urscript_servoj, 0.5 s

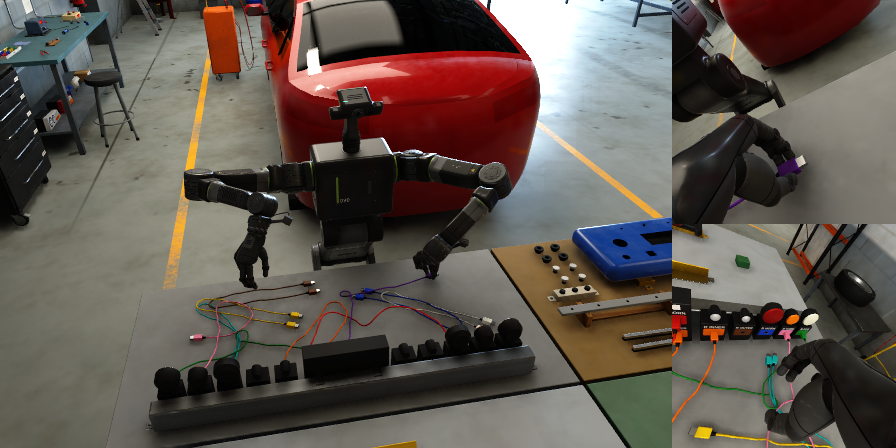R joints 131 74 -117 122 -112 85 -92, 440 -368 219, 9 10 -99, 77 -64 0, 44, tips 16 17 124, 24 77 125, 6 76 125, -10 40 66, -21 39 60. L joints 104 42 -125 108 -57 84 64, 301 225 31, -2 14 -99, 99 13 0, 12, tips 15 -33 124, 24 -61 125, 6 -61 125, -10 -41 57, -22 -41 51. Torso joints 302. Base. Camera 1665 -303 1191, -83 12 -55, 16 99 -3
servoj([2.2882, 1.2913, -2.0367, 2.1240, -1.9586, 1.4801, -1.5970]) # right
rq_move(137) # right
set_thumb([0.016, 0.017, 0.124]) # right
set_index([0.024, 0.077, 0.125]) # right
set_middle([0.006, 0.076, 0.125]) # right
set_ring([-0.010, 0.040, 0.066]) # right
set_little([-0.021, 0.039, 0.060]) # right
servoj([1.8156, 0.7254, -2.1788, 1.8892, -0.9934, 1.4621, 1.1167]) # left
rq_move(222) # left
set_thumb([0.015, -0.033, 0.124]) # left
set_index([0.024, -0.061, 0.125]) # left
set_middle([0.006, -0.061, 0.125]) # left
set_ring([-0.010, -0.041, 0.057]) # left
set_little([-0.022, -0.041, 0.051]) # left
set_torso([0.302])
set_base([0.000, 0.000, 0.0000])

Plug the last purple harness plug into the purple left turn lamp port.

servoj([2.2848, 1.2911, -2.0389, 2.1245, -1.9618, 1.4771, -1.5947]) # right
set_thumb([0.015, 0.017, 0.124]) # right
set_index([0.024, 0.076, 0.125]) # right
set_middle([0.006, 0.077, 0.125]) # right
set_ring([-0.010, 0.041, 0.066]) # right
set_little([-0.021, 0.039, 0.059]) # right
servoj([2.1330, 0.7015, -2.0612, 2.0533, -0.9698, 1.7031, 1.0957]) # left
rq_move(253) # left
set_thumb([0.017, -0.058, 0.114]) # left
set_index([0.022, -0.047, 0.120]) # left
set_middle([0.006, -0.048, 0.119]) # left
set_ring([-0.011, -0.042, 0.056]) # left
set_little([-0.022, -0.042, 0.051]) # left
set_torso([0.304])
